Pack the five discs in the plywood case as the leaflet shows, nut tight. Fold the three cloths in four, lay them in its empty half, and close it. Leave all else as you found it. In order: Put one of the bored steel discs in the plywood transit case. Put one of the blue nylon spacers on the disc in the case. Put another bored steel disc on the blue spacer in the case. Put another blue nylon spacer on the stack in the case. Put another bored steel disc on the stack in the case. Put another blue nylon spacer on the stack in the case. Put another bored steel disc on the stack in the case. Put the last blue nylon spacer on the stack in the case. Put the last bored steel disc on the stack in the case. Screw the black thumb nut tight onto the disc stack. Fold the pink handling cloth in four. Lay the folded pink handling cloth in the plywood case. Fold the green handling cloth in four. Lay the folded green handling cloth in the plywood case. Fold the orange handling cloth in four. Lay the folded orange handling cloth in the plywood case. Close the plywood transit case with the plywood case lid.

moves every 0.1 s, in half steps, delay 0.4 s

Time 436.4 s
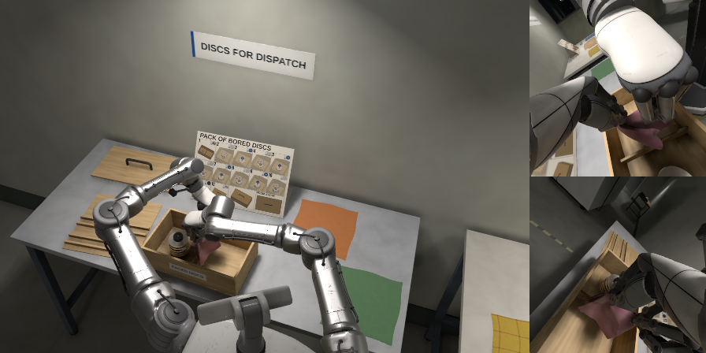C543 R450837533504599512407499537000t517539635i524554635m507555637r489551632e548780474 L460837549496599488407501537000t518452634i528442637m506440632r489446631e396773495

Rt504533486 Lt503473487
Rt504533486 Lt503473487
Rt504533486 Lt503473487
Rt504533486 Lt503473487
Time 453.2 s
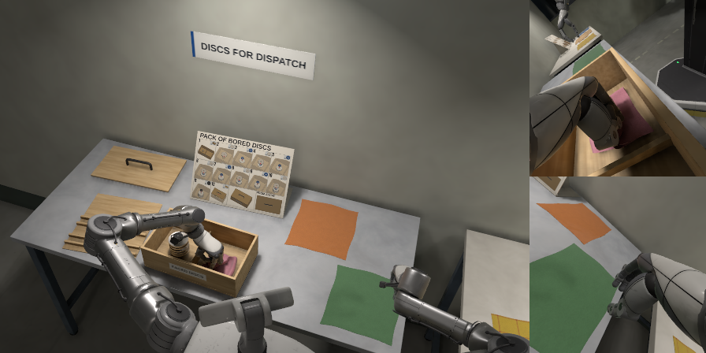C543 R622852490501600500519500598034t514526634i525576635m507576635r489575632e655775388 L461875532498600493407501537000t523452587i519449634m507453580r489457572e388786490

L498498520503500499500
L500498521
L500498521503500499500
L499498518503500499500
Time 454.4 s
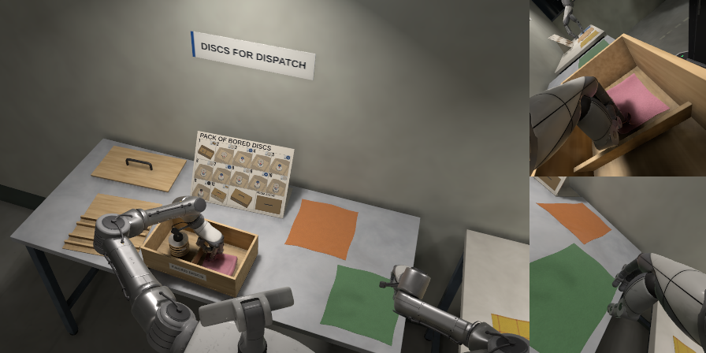C543 R622852490501600500519500598034t514526634i525576635m507576635r489575632e655775388 L461875543499600497407501537000t523452587i519449634m507453580r489457572e393789493

L502500513505500499500
L504500514508500498500e508500507
Re500498504 L503498515508500498500e510498503
L503496515508500498500
L503498515508500498500
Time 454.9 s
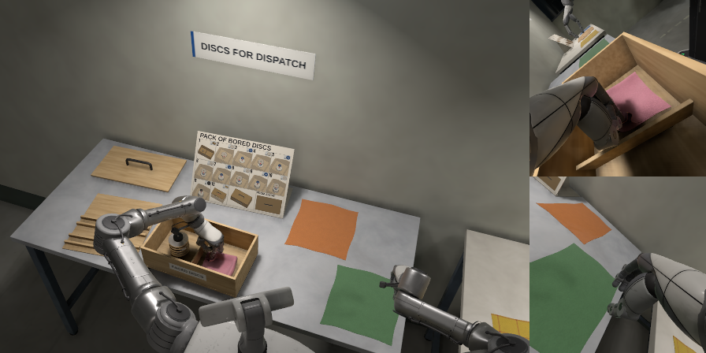C543 R622852490501600500519500598034t514526634i525576635m507576635r489575632e655775388 L461875545500600499407500537000t523452587i519449634m507453580r489457572e393789494

L502500513508500498500
L505496512508500498500
L505496512508500498500
L503496511506500497500
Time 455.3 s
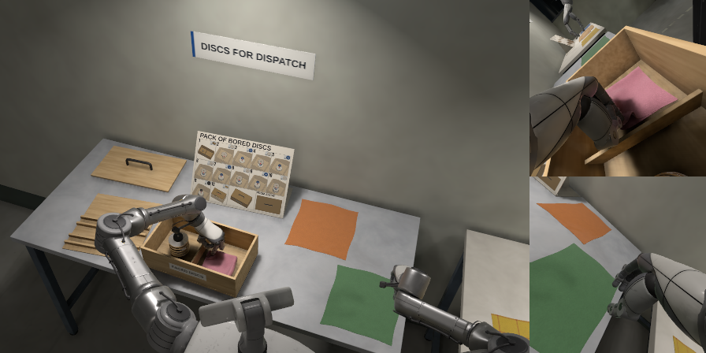C543 R622852490501600500519500598034t514526634i525576635m507576635r489575632e655775388 L462875549501600505407500537000t523452587i519449634m507453580r489457572e394789494

L503498511506500497500
L504498509508500498500
L501498505
L501496503504500498500
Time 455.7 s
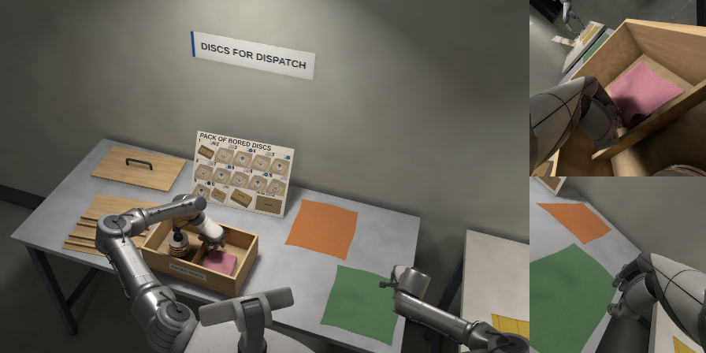C543 R622852490501600500519500598034t514526634i525576635m507576635r489575632e655775388 L463875552503599510407499537000t523452587i519449634m507453580r489457572e394789494

hold
hold
hold
hold
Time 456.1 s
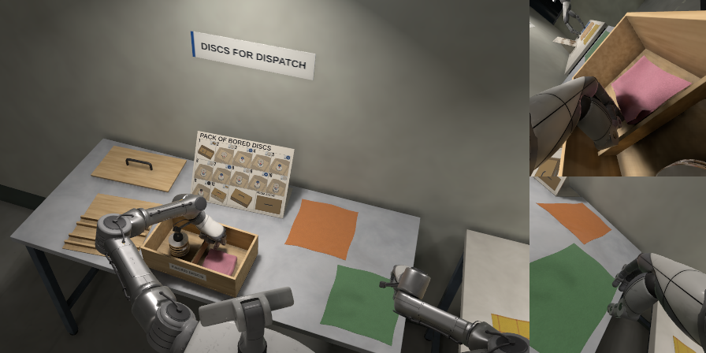C543 R622852490501600500519500598034t514526634i525576635m507576635r489575632e655775388 L463875554504599514407499537000t523452587i519449634m507453580r489457572e393789494

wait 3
L501488498
L501474498
L502454497499500502500
L506440494497500501500e502472501
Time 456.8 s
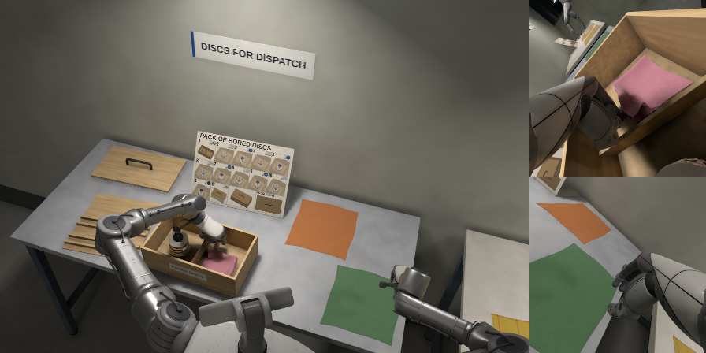C543 R622852490501600500519500598034t514526634i525576635m507576635r489575632e655775388 L463875554505599515407499537000t523452587i519449634m507453580r489457572e393789494

L508432491495498501500e503466502
L508432486492494502500e501464498
L509434484492490502500
L509438484489490503500
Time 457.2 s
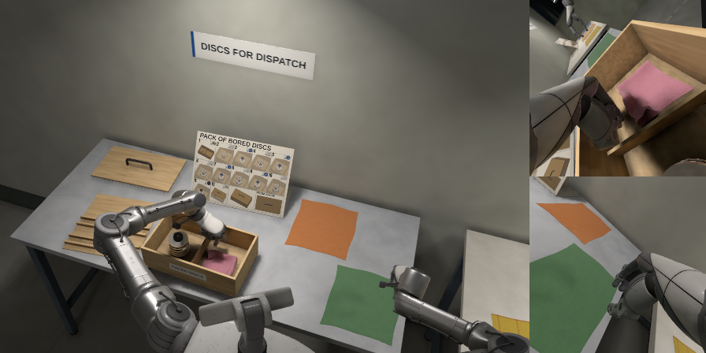C543 R622852490501600500519500598034t514526634i525576635m507576635r489575632e655775388 L464866554505599514407499537000t523452587i519449634m507453580r489457572e392785493

L508452486490492501500
L506466490495494501500
hold
L500494496
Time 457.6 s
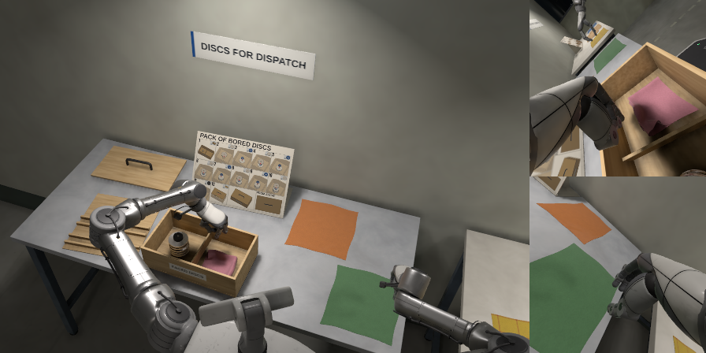C543 R622852490501600500519500598034t514526634i525576635m507576635r489575632e655775388 L466853551502600508405499532000t523452587i519449634m507453580r489457572e391778492

L499498497498500499500
hold
hold
Li500499500
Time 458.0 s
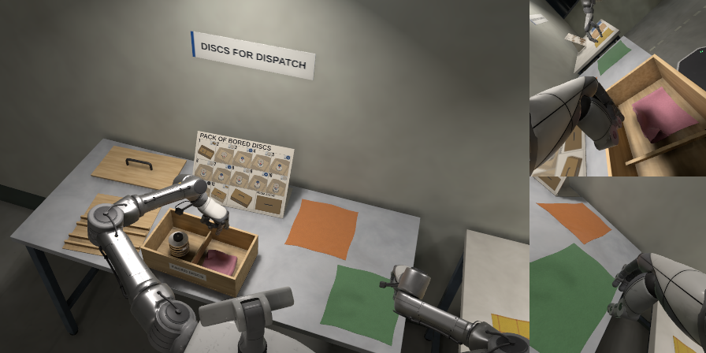C543 R622852490501600500519500598034t514526634i525576635m507576635r489575632e655775388 L467849550501600506404499529000t523452587i519449634m507453580r489457572e391776491

Lt499500508i499491502m500500504r500500501
Lt496507529i500471505m499497521r500502514
Lt491531545i501458504m498474545r499492539
Lt488555536i506454499m499450547r498452556
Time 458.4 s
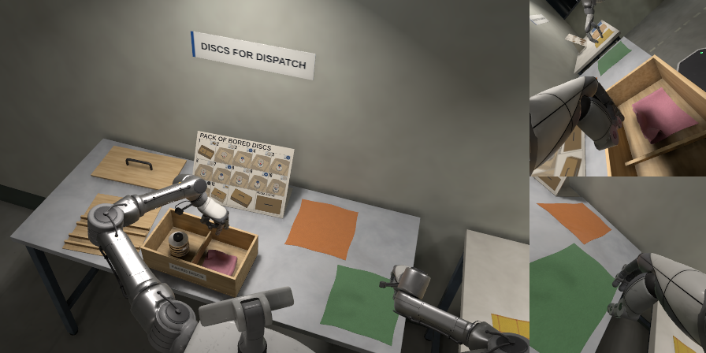C543 R622852490501600500519500598034t514526634i525576635m507576635r489575632e655775388 L467849550502600505404500529000t523452587i519449634m507453580r489457572e391776491

Lt491549516i506469496m501441529r499433542
Lt496526501i505482496r501444517
Lt499509498i502493498m501481500r501475501
Lr501490498
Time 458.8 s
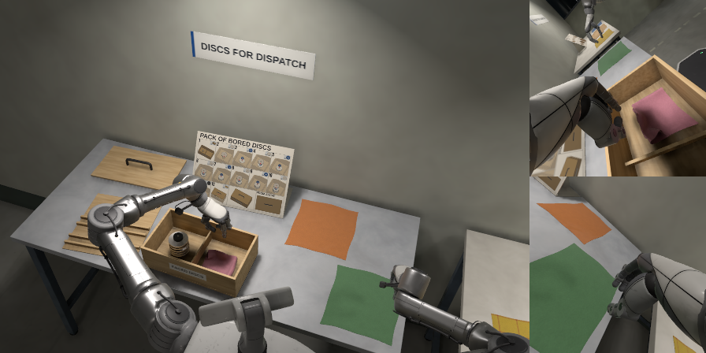C543 R622852490501600500519500598034t514526634i525576635m507576635r489575632e655775388 L467849550502600505404500529048t513482633i520405639m505429627r488445615e391776491

L502498497t500499500i500502500m500503500r500499499
R499500497 L514496492500494500500t501494500i500506500m500508500r500504499
R499504497 L531494486500488500500t501491500i500508500m500511500r500508500
R501510498502502501500 L553492475500480500500t502490500i500509500m500510500r500510500e510486506
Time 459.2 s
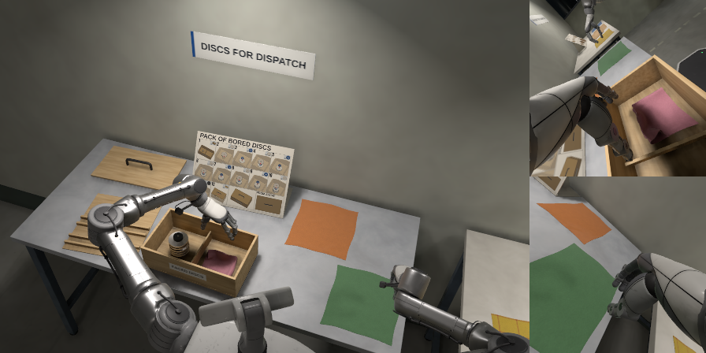C543 R622852490501600500519500598034t514526634i525576635m507576635r489575632e655775388 L467849550502600505404500529104t509509633i525388635m506388635r488389632e391776491

R504514498 L573490468497474501500t502490500i500510500m500510500r500510500e519482511
R502516497500502500500 L585488464497470501500t502490500i500510500m500511500r500511500e524480514
R502516497 L588488463498466499500t502489500i500510500m500511500r500510500e525476512
R501516498500502500500 L589486461498466499500t502489500i500510500m500511500r500510500
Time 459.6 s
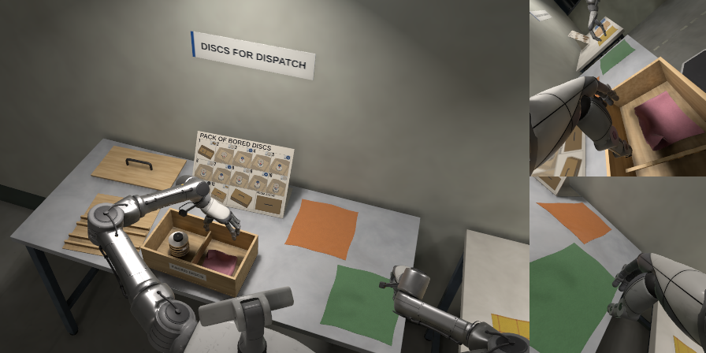C543 R622853490500600500519500598034t514526634i525576635m507576635r489575632e655776388 L473848547501600505402500521085t510500634i525397635m506399635r489397632e392774492

R502516497 L589488461498466499500t502489500i500511500m500511500r500511500
R501516498500502500500 L589490461498466499500t502490500i500511500m500511500r500511500
R501516498 L590494459499466497500t501491500i500511500m500505500r500510500
R501518498500502500500 L587498460499466497500t500498500i500505500m500504500r500505500
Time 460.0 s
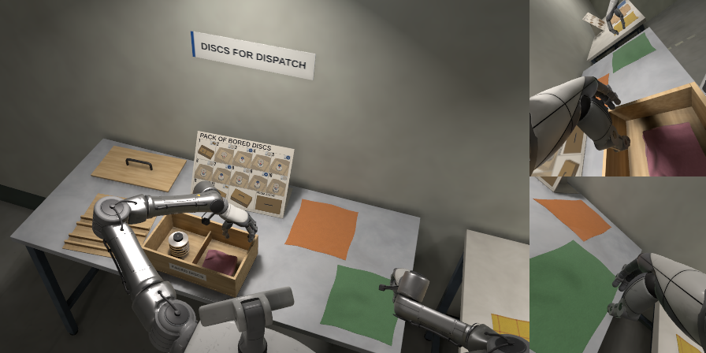C543 R622857490500600500521500598034t514526634i525576635m507576635r489575632e655778389 L492846540499600502400499497058t513487634i524410635m506413635r489410631e397769494

R502518497 L586502462499468497500t500499500i500503500r500503500
R501516498500502500500 L586506462501466498500t500498500
R501514498 L586510462501466498500t500501500i501500500m500499500
R501516498500502500500 L586512462501466498500t500494499i500504499m500502499
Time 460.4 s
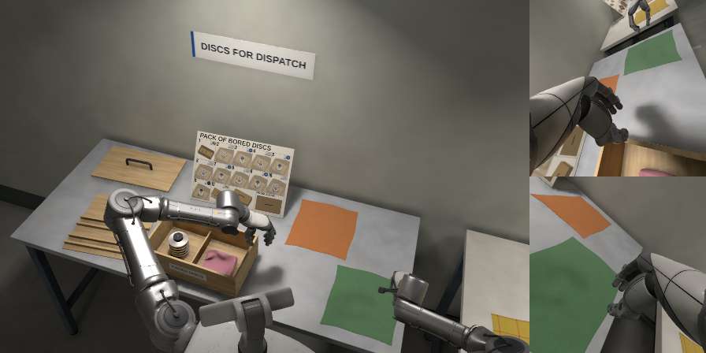C543 R623861490500600500522500598034t514526634i525576635m507576635r489575632e655780389 L511845533499600500404499472037t514476634i524423635m506423635r489423631e407767500

R502516497 L586512462501466498500t500500501i500501500m500501500
R501516498502502501500 L585514461503466499500t500498500i500501500e593540526
R499516497 L585514461503466499500t501489498i499506499m500503500e604536520
R499516497500502500500 L586514462503466499500t500499500i500499500m500499500e611532515
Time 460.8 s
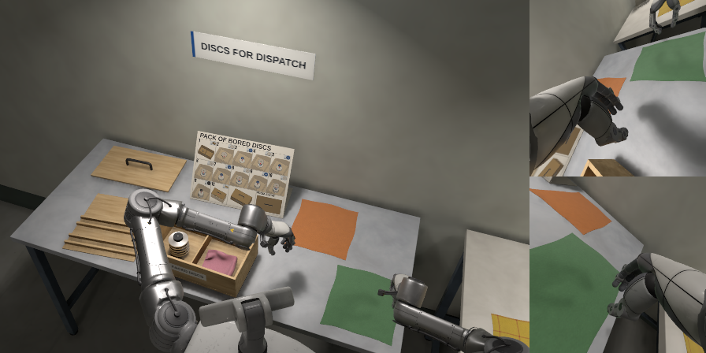C543 R624865490500600500523500597034t514526634i525576635m507576635r489575632e655782390 L529847525499600499414499450035t514475634i525425635m506424635r489424632e421776507

R501514498 L584512463503466499500e615530508
R501514498501502498500 L583514464503466499500t499506501e618526499
R499518497 L581518463501466498500
R499516497500502500500 L573526466501468498500
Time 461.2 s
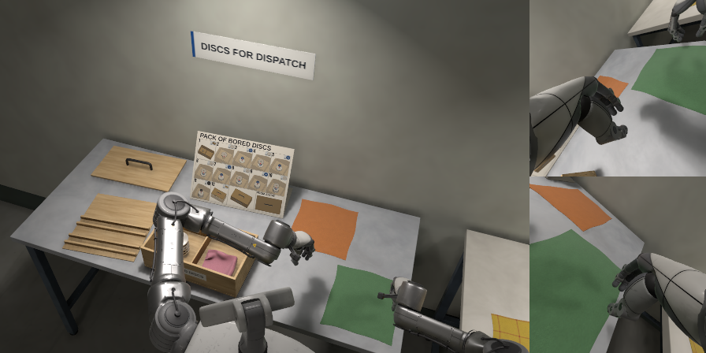C543 R624869489499600500524500597034t514526634i525576635m507576635r489575632e656785390 L548850518499600500429499430024t516468633i524429634m506427635r489424631e442783511

R499516497 L563538471502472501500
R498514499500502500500 L548554477502480501500e576542479
R500514500 L535568483501488498500e558548480
R501514498500502500500 L523578488501492498500e539558481
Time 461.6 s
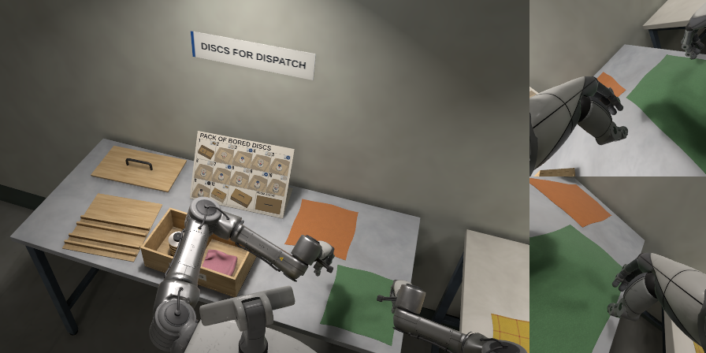C543 R625873489500600500526500597034t514526634i525576635m507576635r489575632e656787391 L565854511500600500448500414033t515474634i525425635m506424635r489424631e465789510

R499512497 L517578491501494498500e532556481
R499510497 L508566493500494500500
R498506499 L505544496
R498502499 L502520497
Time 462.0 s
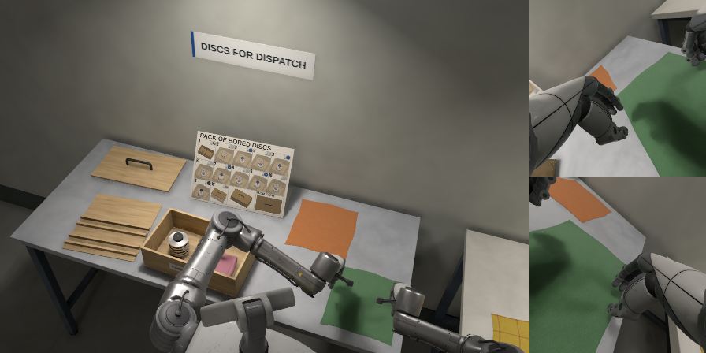C543 R625876489500600500527500596034t514526634i525576635m507576635r489575632e655790391 L574868508500600500458500409033t515474634i525425635m506424635r489424632e478799506

hold
hold
hold
hold
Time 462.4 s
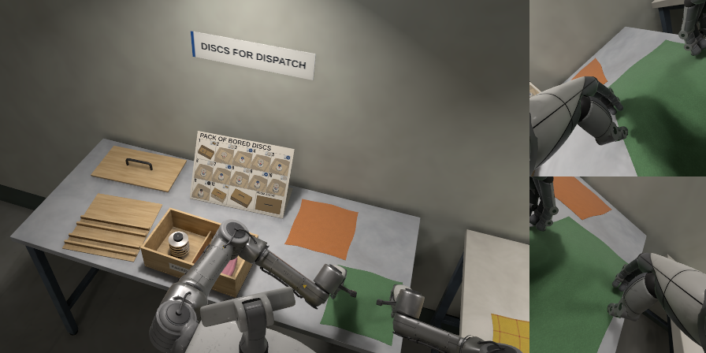C543 R626878489499600500527500596034t514526634i525576635m507576635r489575632e655791391 L576878507499600500461500408033t515474634i525425635m506424635r489424632e481806504

hold
L496498500
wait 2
L497498498
hold
L498500499
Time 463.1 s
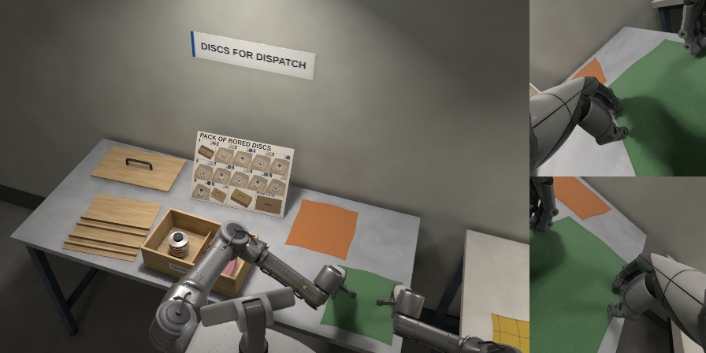C543 R626878489499600500527500596034t514526634i525576635m507576635r489575632e655791391 L576878507500600500461500408033t515474634i525425635m506424635r489424632e481806504

R497506498 L498506499
R497510498 L497514498
R498508499 L497516498
R498504499 L498514499
R498502499 L498512499
R498502499
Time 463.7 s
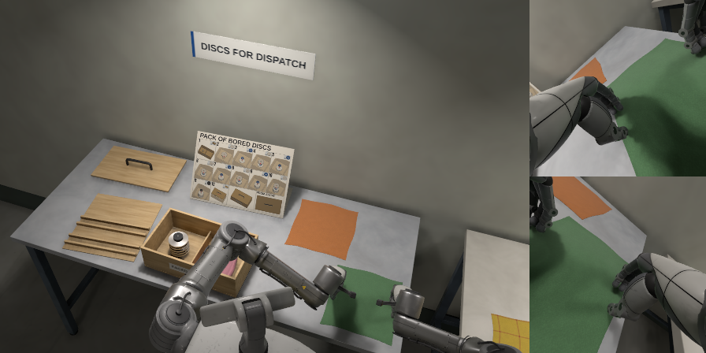C543 R625879489499600500527500596034t514526634i525576635m507576635r489575632e655792392 L576880507499600500461500408033t515474634i525425635m506424635r489424632e481808504

L498510499i500499501m500500501
R500502500 L498508499m500499501r500501500
L497506498t500494499i500501500m500501500r500505500
R498500499 L497506498t501489498i500504499m500502499r500505500
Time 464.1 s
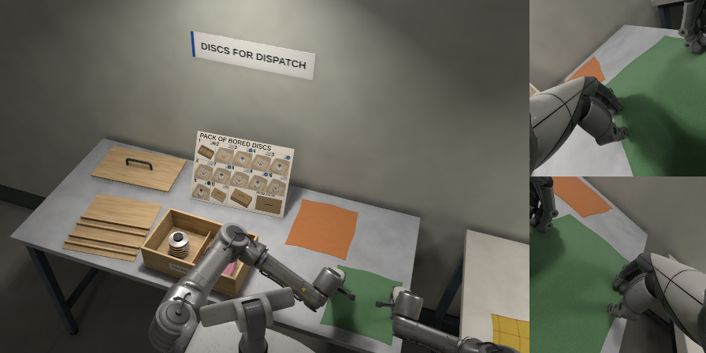C543 R625880489499600500527500596034t514526634i525576635m507576635r489575632e655793392 L576881507500600500461500408033t515474634i525425635m506425635r489424632e481809504

L497506498500500500500t501490498
Lt500496500i500502500m500501500r500502500
Lt499501501r500502500
Lt499503501i500499501
